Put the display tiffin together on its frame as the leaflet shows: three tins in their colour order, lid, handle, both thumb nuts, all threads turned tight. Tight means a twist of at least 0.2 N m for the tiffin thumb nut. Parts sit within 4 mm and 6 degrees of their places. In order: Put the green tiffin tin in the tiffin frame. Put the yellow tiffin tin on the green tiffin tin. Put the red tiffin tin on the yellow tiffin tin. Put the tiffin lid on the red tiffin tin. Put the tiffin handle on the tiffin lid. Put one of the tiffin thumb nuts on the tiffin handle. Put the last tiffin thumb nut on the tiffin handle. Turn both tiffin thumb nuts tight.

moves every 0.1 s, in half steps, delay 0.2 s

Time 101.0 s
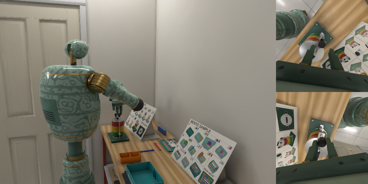C510 R462624643501600498432500426024e496586583 L452617675500600501568500573039e381580676

R500516498
hold
hold
L498502500
R498504500 L500518500500500498500
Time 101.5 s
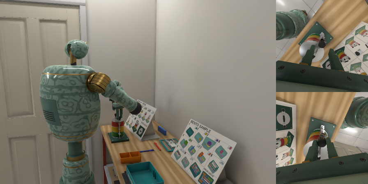C510 R462628643501600499432500427024e494590581 L452617675500600501568500573039e381580676

R496506499502500502500 L500534498
R496508499 L500538498498500498500
R498510500500500500500 L500536498
R498510500 L498534498
R498510500 L498528500
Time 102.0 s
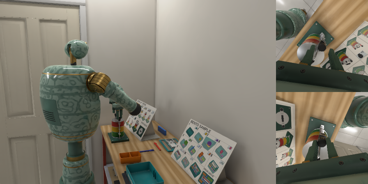C510 R462630643500600500432500426024e493591581 L452625675501600500568499573039e380585673

R500512500 L500516500
hold
hold
hold
L500500502
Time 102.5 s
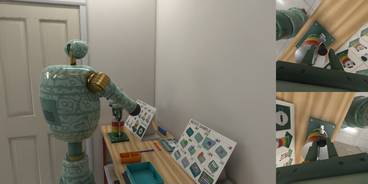C510 R461631643500600499432500426024e493592580 L452629674502600500568499573039e380587672

hold
L500500502
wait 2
R502506502500542500500e498502498
R502504502500584500500
R502504502500598500500e508492499
R502504502500600500500
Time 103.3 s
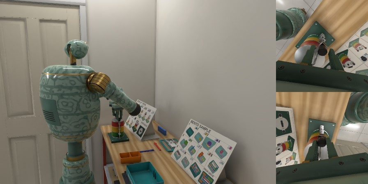C510 R461631643500600500413500450024e494591580 L452629675502600500568499573039e380587672

R502504500500600500500e508492501
R502504500500600500500
R502504500500600500500e508490501 L500500502
R502504500500586500510
R502504500500514500507
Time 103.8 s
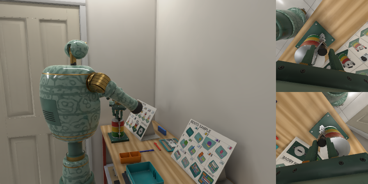C510 R462631643501600500409501541024e496588581 L452629675502600500568499573039e380587672

R500502500500438500500e490510498
R498500500500406500500
R498498498500398500500e488514500
R498498498500396500500
R498500500500398500500
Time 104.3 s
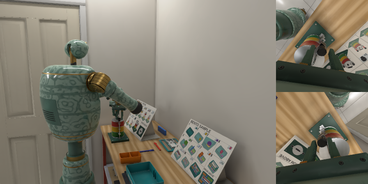C510 R462631643501600500400501497031e495590580 L452629675502600500568499573039e380587672

R500500500500398498500e488514500
R500500498500398498500
R498498498500398500500e486514497
R500498500500412500485 L500498500500500500477
R500500500500484500500
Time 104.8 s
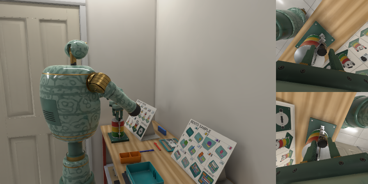C510 R462631643501600499447500415031e492593580 L452629675502600500568499573039e380587672

R502500500500562498500e506492501 L500500500500506500500
R502500500500598498500 L500500500500542500500
R502500500500604498500e511488504 L500500500500580500500
R502500500500604498500 L500500500500596500500
R500500500500604498500e511486504 L498500500500598498500
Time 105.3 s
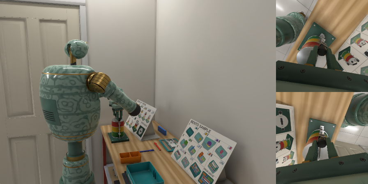C510 R462631643501600499416500446024e493592580 L452629675501600500587499549024e380587672

R500500500500604500500 L498500498500598498500
R500500500500604500500e509486504 L498500498500598500500e501508492
R500500500500602498500 L498500498500598500500
R500500500500588498510e508490503 L498500498500584500510
R500500500500516500507 L498500500500512500507
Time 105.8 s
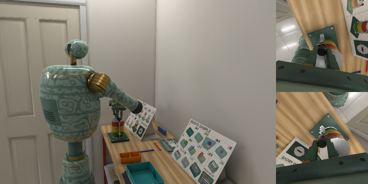C510 R462631643501600499408501540024e497587581 L453629675502600501591499459024e380589670

R500500500500438500500 L498500500500438500500
R500500500500404500500e488512498 L500498500500404500500
R500500500500398500500 L500500498500396500500
R500498500500398500500e488516498 L500500498500396500500e500500500
R498500498500398500500 L498500500500398500500
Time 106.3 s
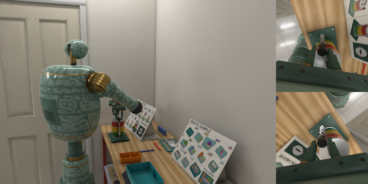C510 R462631643501600499400501496031e495589581 L453629675502600501600498504031e380588671

R498500500500398500500 L498498500500398500500
R500500500500398500500e486514497 L500498500500398500500
R500498500500398500500 L500498500500398500500e500498500
R500498498500412500485 L500498500500412500485
R500500498500484500500 L498500498500484500500
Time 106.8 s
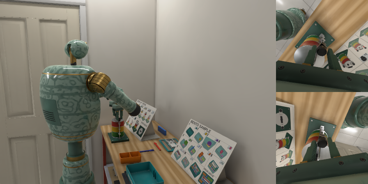C510 R462631643501600499447499415031e492593580 L452629675502600500553499585031e380587672

R502500502500562498500e506494501 L498500500500562500500
R502500500500596498500 L498500500500598500500
R502500500500604498500e512488502 L498500500500604500500
R500500500500606498500 L498500500500604500500
R500500500500604498500e511486504 L498500500500604500490
